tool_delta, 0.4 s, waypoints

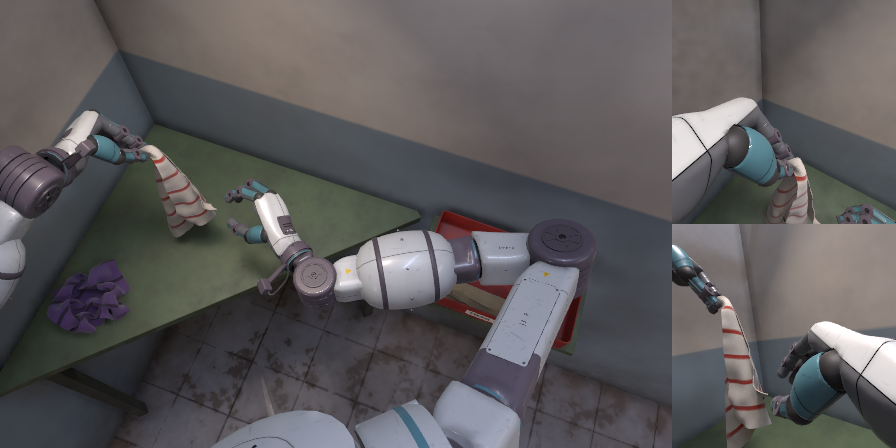R -214 1068 537, -75 53 38, 5 -53 84, 30, tips 21 33 153, 30 83 155, 6 83 154. L -368 897 575, 53 82 22, 39 -1 -92, 0, tips 20 -50 153, 30 -62 155, 6 -58 153. Base. Camera 1286, 0 90 43, 100 0 0

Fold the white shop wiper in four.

R508499506491500499500t500500500m500499501 L499488502500500500500t504472489i498520491m500506496 B500500500
